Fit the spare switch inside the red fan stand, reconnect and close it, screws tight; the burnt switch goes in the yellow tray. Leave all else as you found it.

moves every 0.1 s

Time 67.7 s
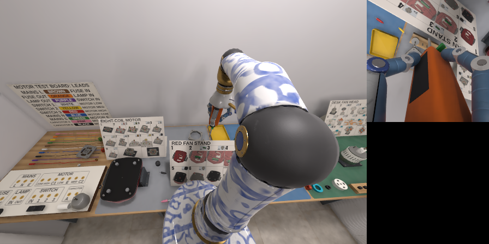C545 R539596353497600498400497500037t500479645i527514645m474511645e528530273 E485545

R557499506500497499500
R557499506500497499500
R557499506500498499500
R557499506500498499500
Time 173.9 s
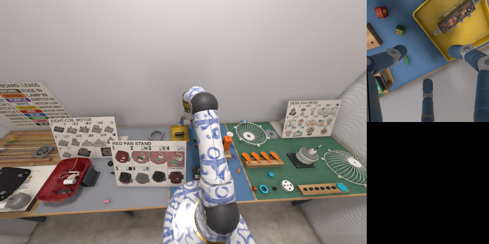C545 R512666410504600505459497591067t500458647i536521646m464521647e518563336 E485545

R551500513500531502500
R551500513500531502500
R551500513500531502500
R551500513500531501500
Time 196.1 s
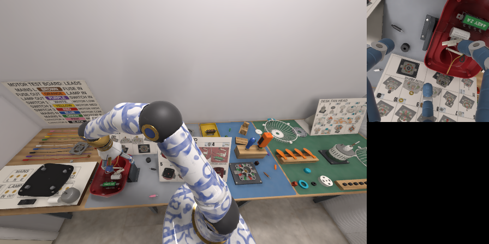C545 R419645326505600505402504517097t500440647i548528647m454526647e488546300 E485545

R538469527499489497500t500508500i490495498m511494494
R538470527499489496500t500509500i490494494m511494491
R539473527499488496500t500508500i489494490m511494488
R541478528499488496500t500509499i489494488m510495491
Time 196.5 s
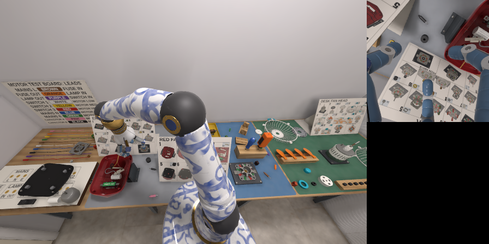C545 R435632338508600505400508500070t500450647i536521644m468518640e500540299 E485545

R543486530499489496500t500511493i490494491m509495495
R544493531498489497500t500512489i491495495m508495498
R545497532498488497500t500512487i492495498m509494499
R546497532499488497500t500511491i490494499m510494499
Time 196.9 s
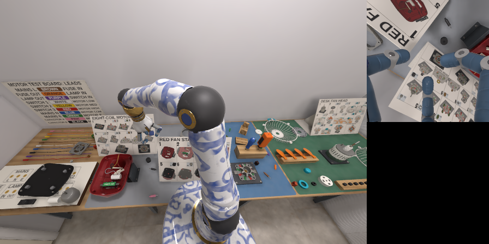C545 R457627353511599505403512480040t500465637i523513633m480512633e509538300 E485545

R546498531499489496500t500509496i490494500m505497500
R545499531498489496500t500507499i495497500m505498500
R545500532498488497500t500505500i496498500m502499500
R545501532498488497500t500504500
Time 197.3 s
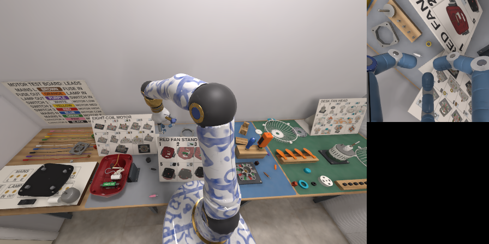C545 R474626365514599504408515465023t500474632i515508633m486508633e515538302 E485545

R545501532499489497500t500507500
R545501532499489497500
R545503531498489497500t500505500
R544506530498489497500t500500499i499499500m501499500
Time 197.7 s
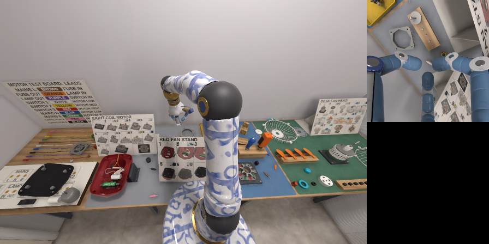C545 R494627379517598504416517449017t500481632i513508633m487508633e520540308 E485545

R541515529498488497500t500502499i496498498m504498498
R538524527498488497500t500502500i500500499m501500500
R535531525498489497500t500502500i498499499m502499499
R534536524499489497500t500502501i502501501m498501501
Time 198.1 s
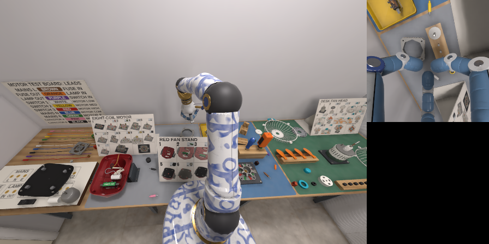C545 R513637392521598503428517433012t500484632i512507632m489507632e524545318 E485545

R533538523499488498500
R532538523498488498500
R533538523498489497500
R532538523498489497500
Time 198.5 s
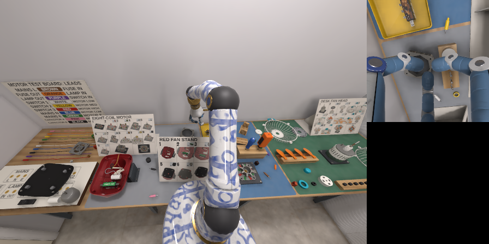C545 R526651401523597503440516422013t500485633i513507632m487507633e529555329 E485545

R530540522498489498500
R527542520498488498500
R520545516499488497500
R513544511499490497500
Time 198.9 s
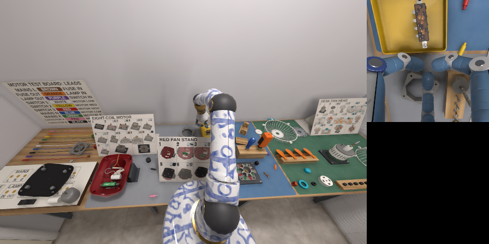C545 R539669410525597502455514412014t500485633i513507633m487507633e534568339 E485545

R508534507499493498500
R505523504500495499500
R501511501
R499503500
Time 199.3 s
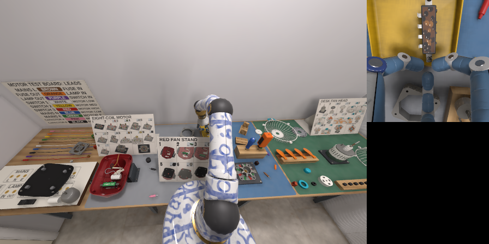C545 R543683412527596504464514408014t500485633i513507633m487507633e535575344 E485545

R499500500500500500500
hold
hold
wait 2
R500502499
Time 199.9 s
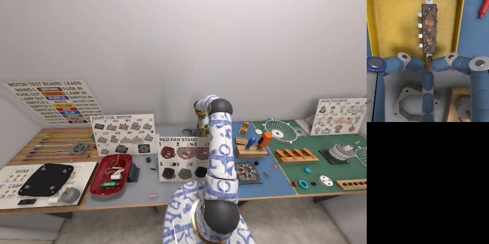C545 R543683412527596504464514408014t500485633i513507633m487507633e535575344 E485545

R501505499
R502509500
R502511500
R502510500
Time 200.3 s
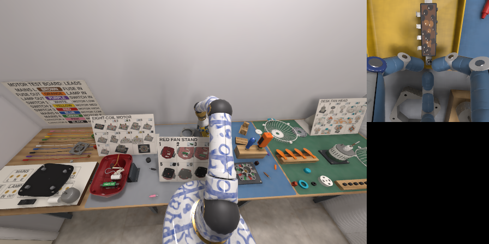C545 R543686412527596503464514408014t500485633i513507633m487507633e535577345 E485545

R502508500
R502506500
R501504500
hold
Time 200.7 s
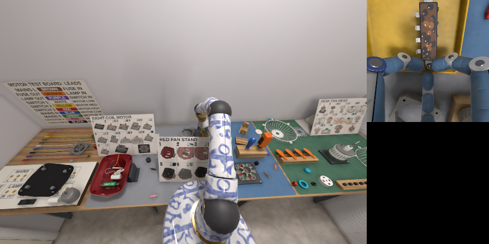C545 R544689412527596503464514408014t500485633i513507633m487507633e535579345 E485545

hold
Rt500505500i496498500m504498500
hold
Rt500505500i496498500m504497500
Rt500505500i496497500m504497500
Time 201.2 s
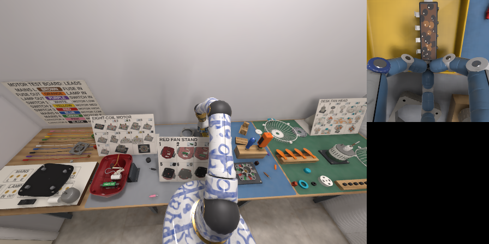C545 R544689412527596504464514408005t500490632i510506633m490506633e535579346 E485545

Rt500505500i496497500m504497500
Rt500501500i499500500m501500500
Rt500502498i497498497m504498497
R501501500t500503496i495497495m505497495
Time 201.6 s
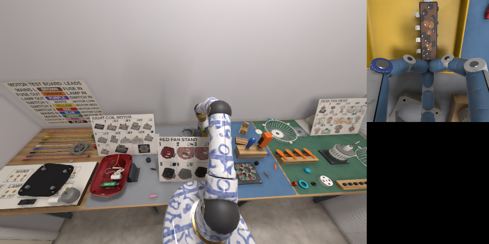C545 R544689412527596504464514408003t500491633i509505633m491505634e535579346 E485545

hold
hold
hold
R500499500
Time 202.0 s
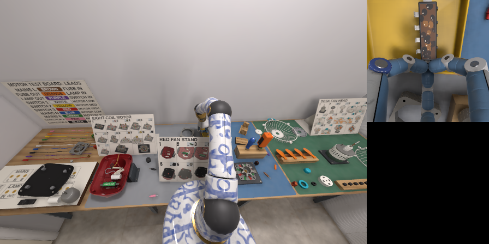C545 R544689412527596504464514408003t500491633i509505633m491505633e535579346 E485545

R500496500
R500492499
R500488499
R500489500
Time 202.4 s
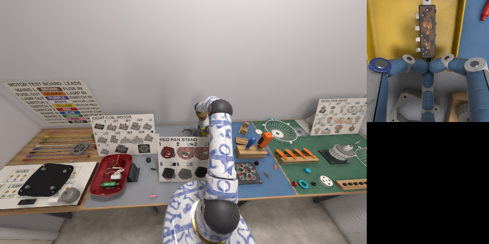C545 R544685412527596504464514408003t500491633i509505633m491505633e535577345 E485545

R500491500
R500495500
hold
hold
hold
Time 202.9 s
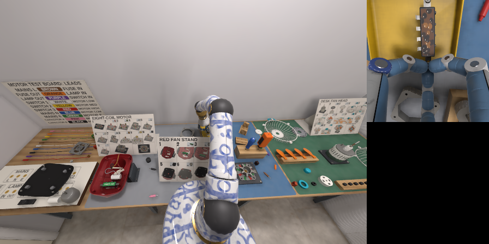C545 R544684412527596504464514408003t500491633i509505633m491505633e535575344 E485545

R498492499
R496482497500501501500
R492467494501502502500
R489457492501503502500
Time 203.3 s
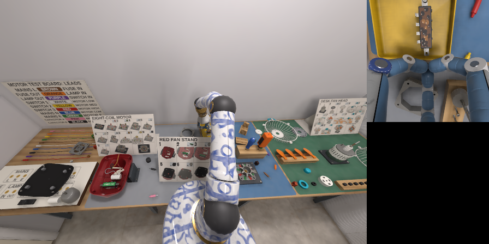C545 R541673410526597504462514409003t500491633i509505633m491505633e535570341 E485545

R481455487500504502500
R473459482500505502500
R466464477500505502500
R461468474500504502500
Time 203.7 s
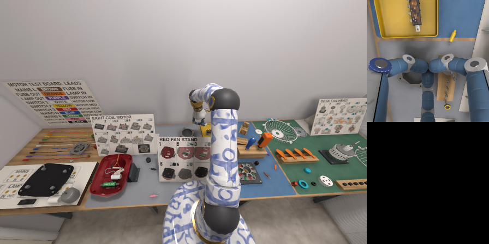C545 R529656402523597504456514412003t500491633i509505633m491505633e532557331 E485545

R458470473500504502500
R458471473500505502500
R458471472499505503500
R458470472499504503500
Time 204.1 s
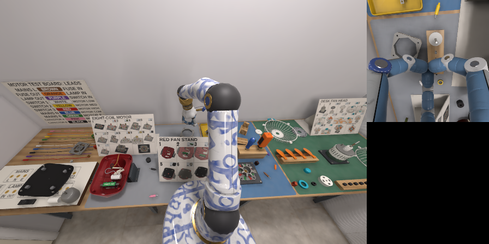C545 R511644391520598503450513415003t500491633i509505633m492505633e526548321 E485545

R459470472500504502500
R458471473500505502500
R457472473499505502500
R457475473499504503500i494499496m504497497
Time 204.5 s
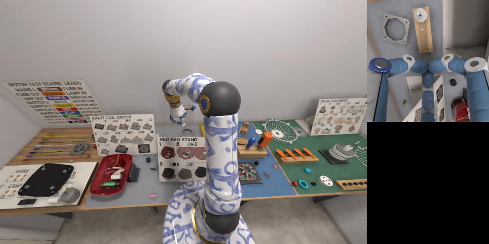C545 R496633381518598503444513418003t500491633i509505633m492505633e521542312 E485545

R455480471500504503500
R455487469500504502500
R453492469499504502500
R452495470500505503500
